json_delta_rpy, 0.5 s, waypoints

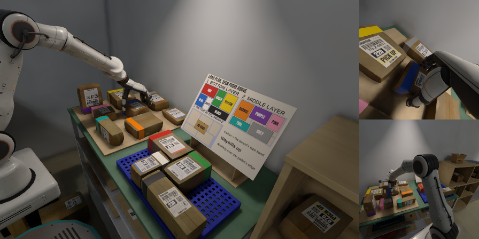R 723 127 74, -1 0 -100, 100 -8 -1, 120, tips 21 -4 177, 30 137 178, 6 137 178, -18 138 172, -40 138 151. Base. Camera 67 -735 625, 68 53 -51, 65 -76 8

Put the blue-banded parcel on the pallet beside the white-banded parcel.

{"arm": {"position": {"x": 0.1, "y": 0.1, "z": 0.2}, "grip": 0.66, "thumb": {"thumb_x": 0.2, "thumb_y": 4.1, "thumb_z": 0.0}, "index": {"index_x": 0.0, "index_y": -9.5, "index_z": 0.0}, "middle": {"middle_x": 0.1, "middle_y": -7.4, "middle_z": -1.0}, "ring": {"ring_x": 0.0, "ring_y": -9.7, "ring_z": 0.0}, "little": {"little_x": 0.2, "little_y": -9.1, "little_z": 3.6}}, "base": {"forward": -0.2, "left": -0.2, "turn_left": 0.0}}
